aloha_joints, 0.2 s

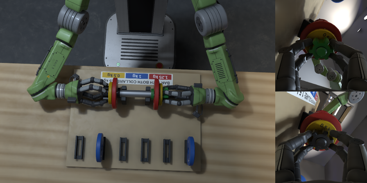R joints 24 7 25 52 149 -150 -62, 486 -123 88, 0 100 -1, -47 0 88, 39, tips 18 -27 147, 18 28 146, -18 28 147, -18 -27 147. L joints 24 -2 64 6 139 -145 153, 482 120 87, 1 -100 0, 48 1 88, 38, tips 18 26 147, 18 -28 147, -18 -28 147, -18 28 147. Torso joints 709. Base. Camera 768 19 1327, -23 -1 -97, -4 100 0
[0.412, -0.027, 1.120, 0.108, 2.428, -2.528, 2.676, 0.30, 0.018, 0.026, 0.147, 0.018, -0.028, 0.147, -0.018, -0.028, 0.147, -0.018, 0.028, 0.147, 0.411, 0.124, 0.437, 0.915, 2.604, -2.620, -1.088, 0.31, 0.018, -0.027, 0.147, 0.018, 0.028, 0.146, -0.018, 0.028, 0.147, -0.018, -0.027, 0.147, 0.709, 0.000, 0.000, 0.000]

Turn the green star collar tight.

[0.412, -0.035, 1.136, 0.103, 2.422, -2.527, 2.704, 0.14, 0.018, 0.017, 0.143, 0.018, -0.013, 0.142, -0.018, -0.014, 0.142, -0.018, 0.014, 0.142, 0.411, 0.126, 0.433, 0.917, 2.609, -2.621, -1.122, 0.17, 0.018, -0.016, 0.142, 0.018, 0.010, 0.140, -0.018, 0.009, 0.140, -0.018, -0.008, 0.139, 0.709, 0.000, 0.000, 0.000]
